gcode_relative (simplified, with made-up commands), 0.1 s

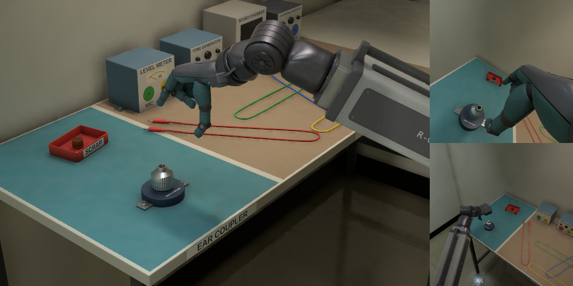R 658 43 178, 32 2 -95, 89 -35 29, 54, tips 15 -2 122, 16 97 121, 6 36 86, -9 32 78, -18 32 70. Base. Camera 214 1041 695, 31 -83 -47, -94 -35 0

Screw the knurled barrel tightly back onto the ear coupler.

G91 G1 X0.0 Y0.0 Z0.0 A-0.1 B-0.2 C0.1 S53.8
